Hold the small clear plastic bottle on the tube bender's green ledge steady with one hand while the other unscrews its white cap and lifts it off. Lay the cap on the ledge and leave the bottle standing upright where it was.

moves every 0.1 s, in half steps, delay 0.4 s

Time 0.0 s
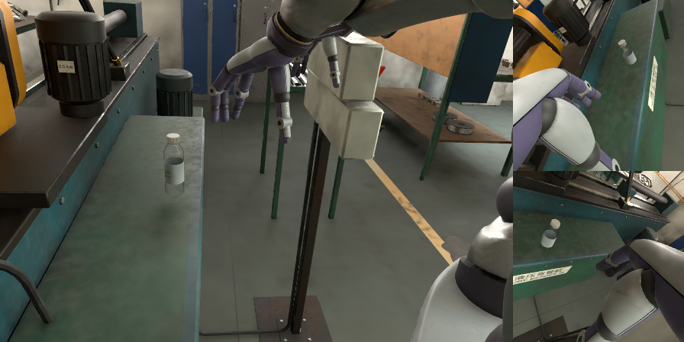C527 R542554496501600500428500570105t516488636i528615637m505616638r482616634 L505554403500600500571500430106t517512636i528385637m506384638r482384634

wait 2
Lr501510502
Lr504541499
Lr506569479
Lr505568459
Lr503541464
hold
Lr500505490
Lr500503491
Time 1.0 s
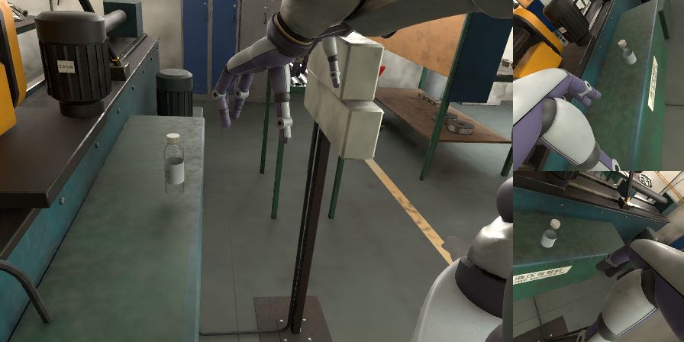C527 R542554496501600500428500570105t516488636i528615637m506616638r482616634 L505554403500600500571500430106t516512636i528385637m506384638r486426632

R488496503497504502500t500506501i499494501m500494500r501494500
R468488510492508507500t500511501i499489501m500488500r501488500
R442484512488512512500t500507501i499489500m500488500r501489500
R417480513483516518500t500505500i500497500m500495500r500496500
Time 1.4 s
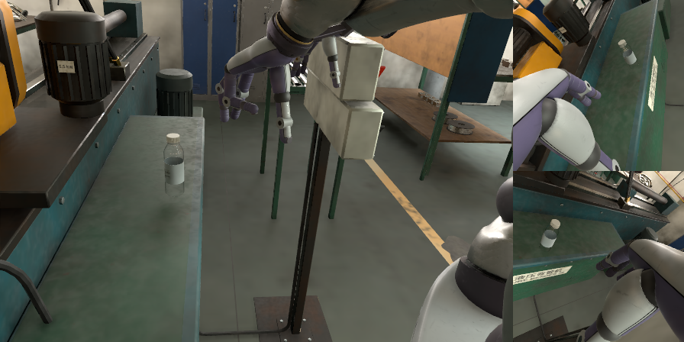C527 R542554496501600500428500570105t516488636i528615637m506616638r482616634 L505554403500600500571500430106t517512636i528385637m505384638r489467595

R403486505478516522500t500501500r500498500
R400492497478512525500t500512501i500496501m500497500
R399502488479508527500t500502500i500498500m500498500
R401510483479506527500t500509501i500496501m500497500r500499500
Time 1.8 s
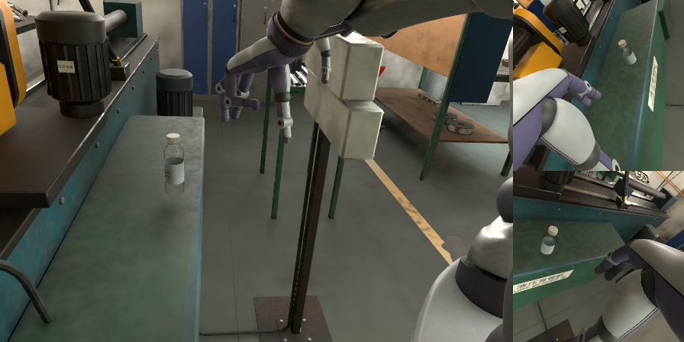C527 R535552498495600495432501574091t517497637i527604638m506605638r483605634 L505554403500600500571500430106t517512636i528385637m505384638r489469589

R401518476478502530500t501519499i499489500m500493499
R407522474479500531500t500499500i500501500m500499500
R411526472479500531500t500490499i500503499m500503500
R414534470480500533500
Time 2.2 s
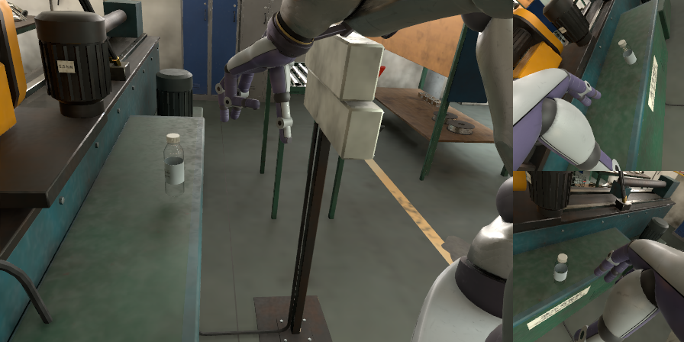C527 R513550497477595480439502579082t517504638i527602639m505602638r483604634 L505554403500600500572500430106t517512636i528385637m505384638r489469588

R426536474481504535500i500502499
R434542479483506534500
R441548484483510534500
R451550492485514533500
